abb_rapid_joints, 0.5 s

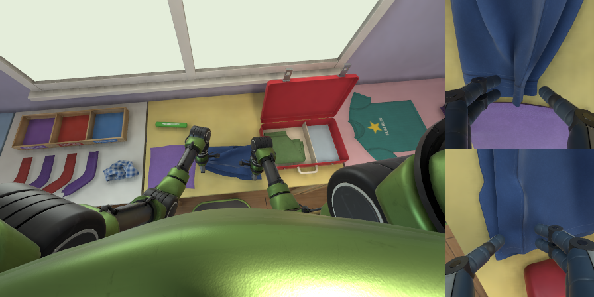R joints -4 -11 87 8 -109 13, 325 -189 39, 11 0 -99, 98 -14 11, 42, tips 0 -30 145, 12 29 147, -12 29 146. L joints -25 5 71 11 -110 19, 388 65 46, 8 0 -100, -99 11 -8, 54, tips 0 36 145, 12 -35 146, -12 -35 147. Torso joints 761. Base. Head -6 69. Camera 88 -6 1001, 36 -4 -93, -10 -100 0
T_ROB_R: MoveAbsJ [-4.4,-10.9,87.1,8.0,-108.7,12.5], vmax, fine, tool0;
T_ROB_R: g_MoveTo 41.7;
T_ROB_R: Set_thumb [0.0,-29.9,145.2];
T_ROB_R: Set_index [11.5,28.8,146.8];
T_ROB_R: Set_middle [-11.5,29.1,146.4];
T_ROB_L: MoveAbsJ [-24.6,4.9,71.3,10.7,-109.7,19.2], vmax, fine, tool0;
T_ROB_L: g_MoveTo 54.0;
T_ROB_L: Set_thumb [0.0,36.2,145.3];
T_ROB_L: Set_index [11.5,-34.9,146.4];
T_ROB_L: Set_middle [-11.5,-34.9,146.8];
Set_torso [761.5];
Set_base [0.0,0.0,0.0];
Set_head [-5.6,68.8];

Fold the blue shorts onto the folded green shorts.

T_ROB_R: MoveAbsJ [-4.4,-4.1,76.7,8.7,-113.5,13.2], vmax, fine, tool0;
T_ROB_R: g_MoveTo 42.2;
T_ROB_R: Set_thumb [0.0,-30.1,145.2];
T_ROB_R: Set_index [11.5,29.8,146.7];
T_ROB_R: Set_middle [-11.5,29.1,146.3];
T_ROB_L: MoveAbsJ [-23.1,11.1,59.7,12.4,-111.4,17.0], vmax, fine, tool0;
T_ROB_L: g_MoveTo 54.5;
T_ROB_L: Set_thumb [0.0,36.4,145.3];
T_ROB_L: Set_index [11.5,-35.3,146.4];
T_ROB_L: Set_middle [-11.5,-35.3,146.9];
Set_base [-0.2,0.0,0.0];
Set_head [-5.5,68.8];
